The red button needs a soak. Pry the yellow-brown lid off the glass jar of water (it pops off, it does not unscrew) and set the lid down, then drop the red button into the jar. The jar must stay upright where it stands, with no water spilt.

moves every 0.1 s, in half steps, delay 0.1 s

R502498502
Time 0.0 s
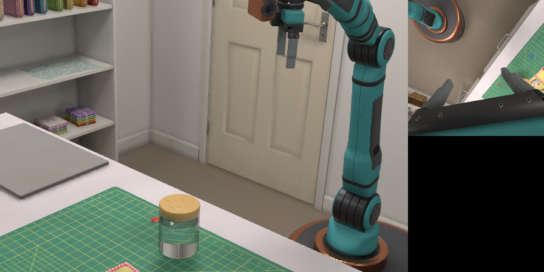C523 R557600620500600500508500400110

R498502496498498502500
R489508488498494504500
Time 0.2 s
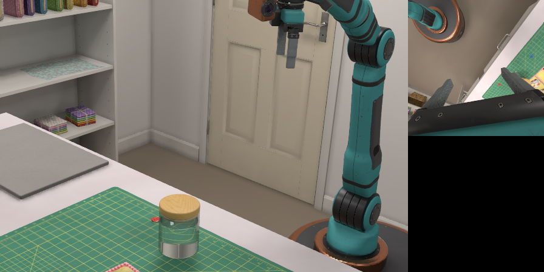C523 R557600620500600500508500400110

R475520469496488508500
R456534448493480512500
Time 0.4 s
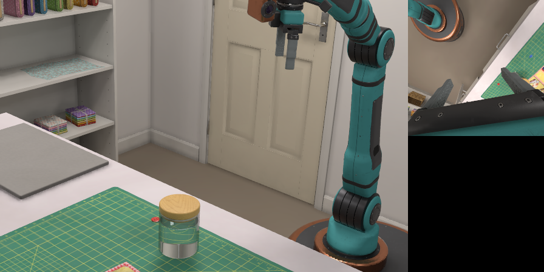C523 R555602618498600499510499401110

R439548427491474518500
R428556415487468523500
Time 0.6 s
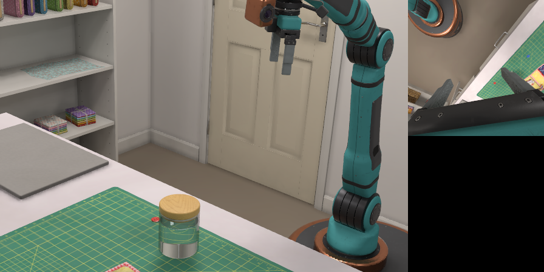C523 R550606612494600496517497402110

R422560407487466525500
R420562403485464525500
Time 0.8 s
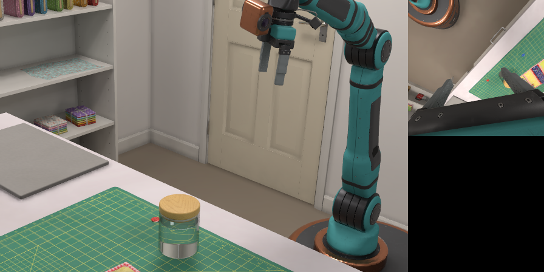C523 R544611605488599492527496404110

R418562401485464527500
R420562403485464527500
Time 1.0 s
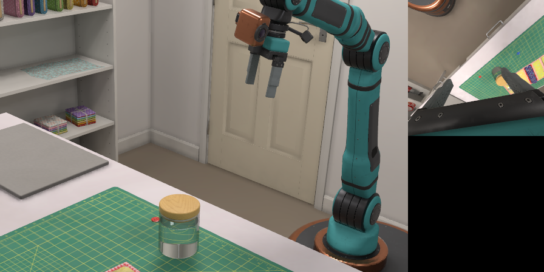C523 R536616597482598487537495407110

R420562403485464527500
R420562401485464525500
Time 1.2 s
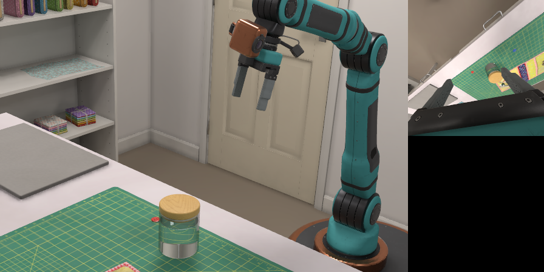C523 R530621589477595482547494412110

R422562401485464525500
R422564401487464525500
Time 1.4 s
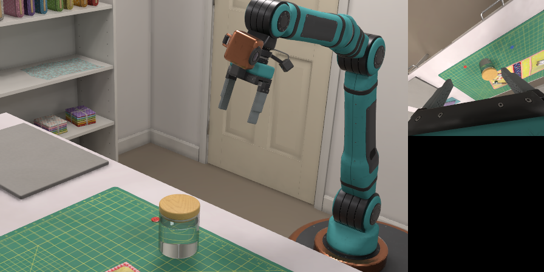C523 R523627580473593475556495417110

R424566403487466525500
R424568405487468523500
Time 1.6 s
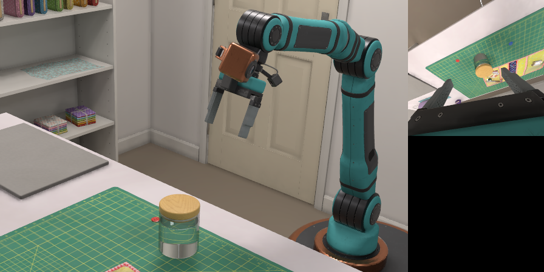C523 R516632572469590470565496424110

R428572411487472521500
R432576419489478519500
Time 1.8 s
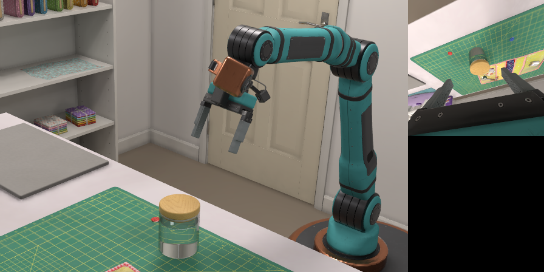C523 R510639564467587464571498430110

R445572434493484512500
R462558454
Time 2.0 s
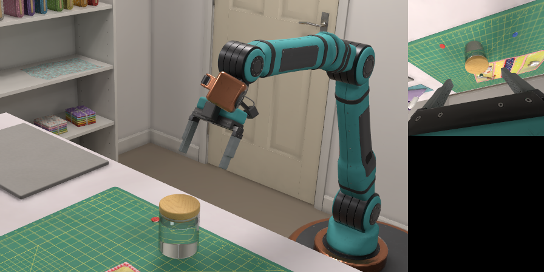C523 R504645558465585460575500434110

R479538475
R492516490498498502500
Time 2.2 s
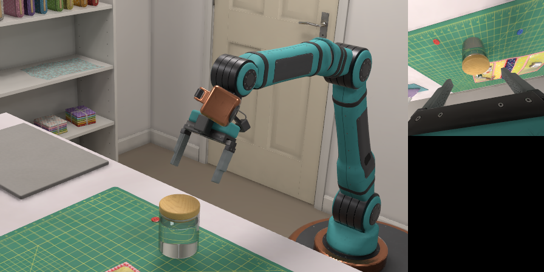C523 R502650555465585459576500435110

hold
hold
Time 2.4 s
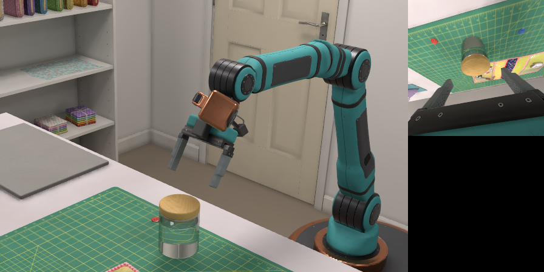C523 R501650555465584459576500435110

hold
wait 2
R504494504
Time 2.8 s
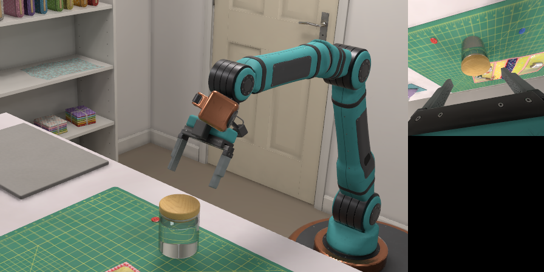C523 R501650555465584459576500435110

hold
hold
hold
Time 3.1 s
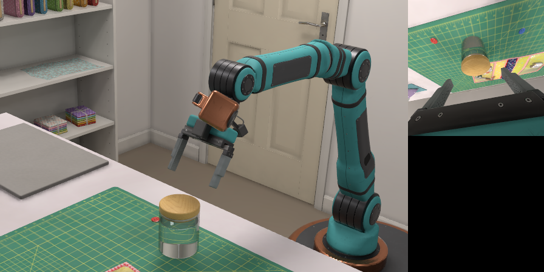C523 R502650555465584459576500435110

hold
R496508496
R489520488
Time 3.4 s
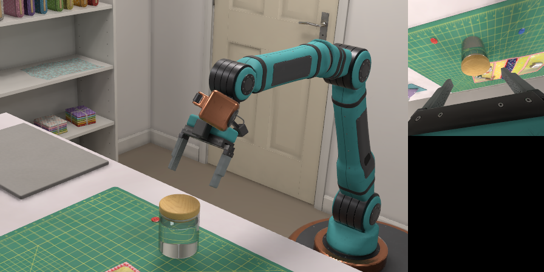C523 R502650555465584459576500435110

R479540479
R473550471
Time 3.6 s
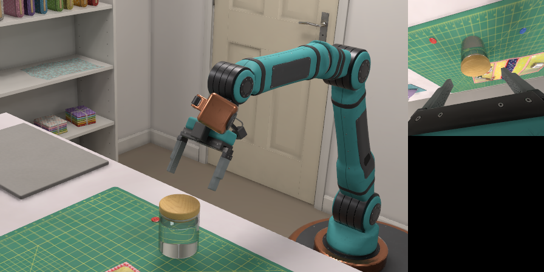C523 R500653553465584459576500435110

R475554471
R479548475
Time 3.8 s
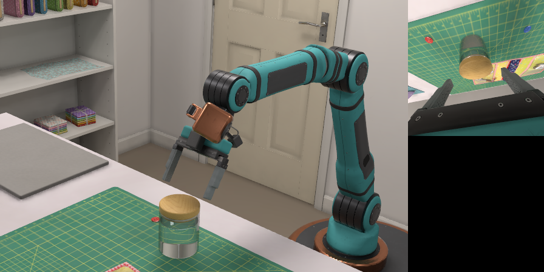C523 R497658550465584459576500435110

R485538481
R489524488
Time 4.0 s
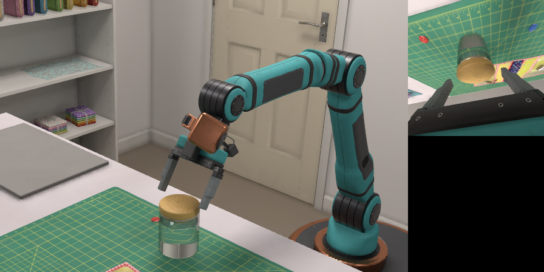C523 R496662548465584459576500435110

R494512494
hold
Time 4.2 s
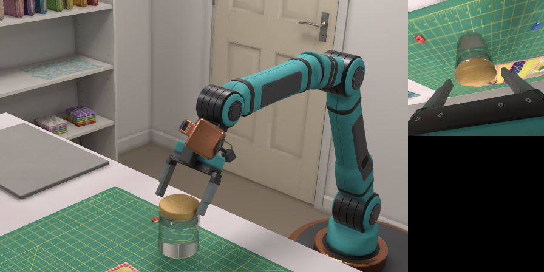C523 R495664547465584459576500435110

hold
R502498502
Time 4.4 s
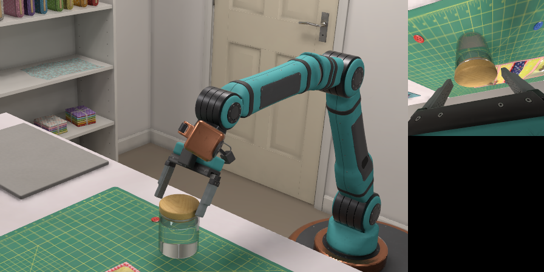C523 R495664547465584459576500435110

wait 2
R502496502498500500460
R502496502498500500460
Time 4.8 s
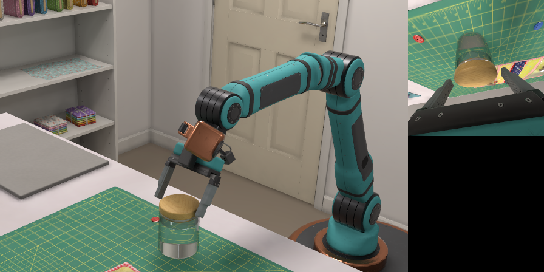C523 R495664547465584459576500435110

R502496502500500500460
R502498504500500500460
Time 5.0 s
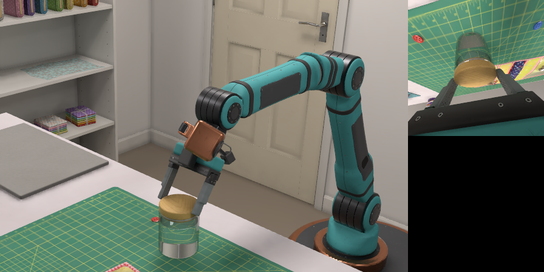C523 R495664547465584458576500435088

R502496502500500500490
R502496502500500500490
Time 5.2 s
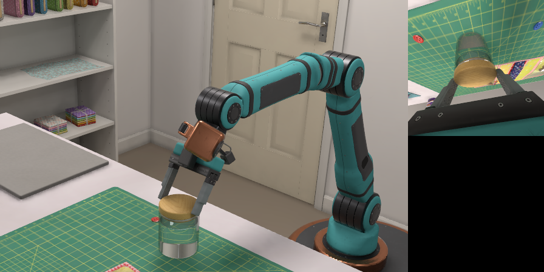C523 R495664547465584458576500435088

R502496502500500500490
R502494502498500498500
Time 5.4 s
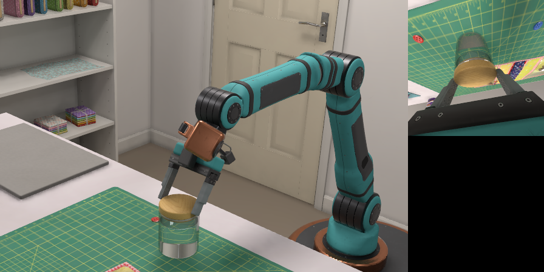C523 R495664547465584459576500435088

R502492504494500494500
R500490504492500492500
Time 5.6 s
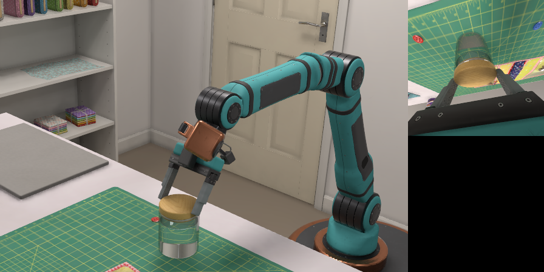C523 R495664547466584458576498435088

R500490504492500490500
R500488504492500490500
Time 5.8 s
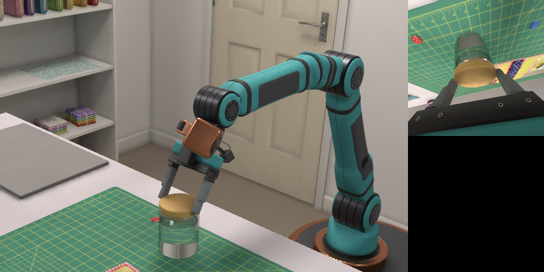C523 R495664547468584455576495435088

R500484504494500492500
R500478504496500494500
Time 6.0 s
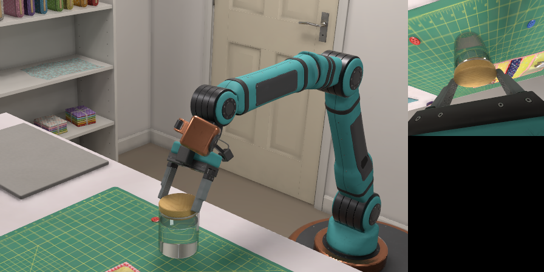C523 R495663547470584454576491435088

R502472502498500498500
R502466502502500502500
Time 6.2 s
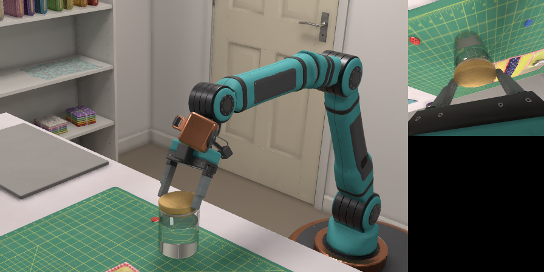C523 R494661548471583453576490436088

R504464502504500506500
R502464502504500508500
